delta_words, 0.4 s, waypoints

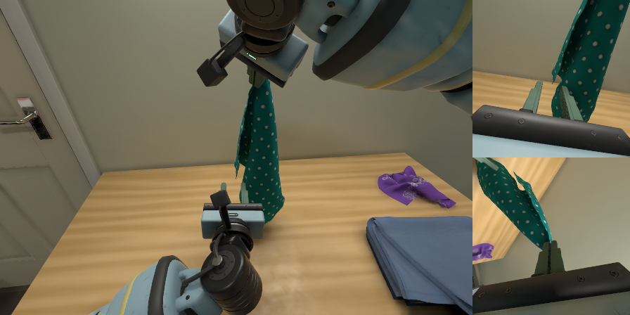R 38 101 402, 3 64 77, -81 -43 39, 2. L -6 333 360, 0 9 100, 100 1 0, 33. Base. Head -6 34. Camera 1299, 0 56 83, 100 0 0

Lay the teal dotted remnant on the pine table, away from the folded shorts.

R right 0 tipaway 0 close 1 L right 5 down 1 away 53 close 3 B500500500
